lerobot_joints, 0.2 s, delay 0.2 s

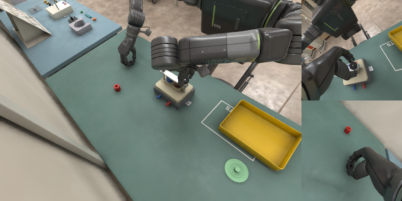R joints 124 76 -120 126 -121 59 -120, 472 -315 16, 0 0 -100, 100 -1 0, 21, tips 14 27 125, 24 63 125, 7 64 125, -11 43 56, -22 42 51. L joints 123 13 -109 66 -31 106 62, 471 57 145, 0 -1 -100, 99 17 0, 34, tips 15 -22 124, 23 -71 126, 7 -71 126, -10 -41 64, -22 -40 56. Torso joints 176. Base. Camera 795 287 606, -31 -47 -83, -71 69 -13
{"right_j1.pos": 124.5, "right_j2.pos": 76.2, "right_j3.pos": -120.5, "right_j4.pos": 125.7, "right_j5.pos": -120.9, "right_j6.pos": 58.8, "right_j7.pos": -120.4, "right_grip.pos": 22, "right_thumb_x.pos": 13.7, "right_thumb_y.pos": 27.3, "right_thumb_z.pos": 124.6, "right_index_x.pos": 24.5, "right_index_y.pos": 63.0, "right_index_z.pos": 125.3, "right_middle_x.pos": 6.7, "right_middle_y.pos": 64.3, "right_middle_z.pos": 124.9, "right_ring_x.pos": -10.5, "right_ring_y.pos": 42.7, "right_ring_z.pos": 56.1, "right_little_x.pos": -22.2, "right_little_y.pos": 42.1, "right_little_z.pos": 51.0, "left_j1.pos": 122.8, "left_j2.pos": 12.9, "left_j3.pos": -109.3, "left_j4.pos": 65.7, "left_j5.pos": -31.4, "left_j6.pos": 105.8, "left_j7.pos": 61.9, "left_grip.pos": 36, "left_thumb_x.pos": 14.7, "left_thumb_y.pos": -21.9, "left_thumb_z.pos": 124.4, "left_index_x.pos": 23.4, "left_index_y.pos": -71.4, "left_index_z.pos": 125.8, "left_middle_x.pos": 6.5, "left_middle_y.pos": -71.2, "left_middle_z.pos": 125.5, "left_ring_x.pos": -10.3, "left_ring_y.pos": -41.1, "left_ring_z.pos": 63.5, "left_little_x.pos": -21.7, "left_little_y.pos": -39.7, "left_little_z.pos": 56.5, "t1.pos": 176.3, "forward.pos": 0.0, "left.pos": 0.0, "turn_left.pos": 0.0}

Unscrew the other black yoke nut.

{"right_j1.pos": 124.5, "right_j2.pos": 76.1, "right_j3.pos": -120.5, "right_j4.pos": 125.7, "right_j5.pos": -121.0, "right_j6.pos": 58.8, "right_j7.pos": -120.3, "right_grip.pos": 7, "right_thumb_x.pos": 16.7, "right_thumb_y.pos": 49.4, "right_thumb_z.pos": 117.6, "right_index_x.pos": 22.5, "right_index_y.pos": 54.4, "right_index_z.pos": 122.7, "right_middle_x.pos": 6.0, "right_middle_y.pos": 51.2, "right_middle_z.pos": 119.2, "right_ring_x.pos": -10.7, "right_ring_y.pos": 43.0, "right_ring_z.pos": 56.0, "right_little_x.pos": -21.7, "right_little_y.pos": 41.7, "right_little_z.pos": 51.0, "left_j1.pos": 130.5, "left_j2.pos": 0.7, "left_j3.pos": -119.8, "left_j4.pos": 66.7, "left_j5.pos": -41.8, "left_j6.pos": 115.5, "left_j7.pos": 13.1, "left_grip.pos": 36, "left_thumb_x.pos": 14.7, "left_thumb_y.pos": -22.1, "left_thumb_z.pos": 124.4, "left_index_x.pos": 23.4, "left_index_y.pos": -71.5, "left_index_z.pos": 125.8, "left_middle_x.pos": 6.6, "left_middle_y.pos": -72.0, "left_middle_z.pos": 125.5, "left_ring_x.pos": -10.3, "left_ring_y.pos": -40.1, "left_ring_z.pos": 65.6, "left_little_x.pos": -20.9, "left_little_y.pos": -39.6, "left_little_z.pos": 59.5, "t1.pos": 176.1, "forward.pos": -0.1, "left.pos": 0.0, "turn_left.pos": 0.0}
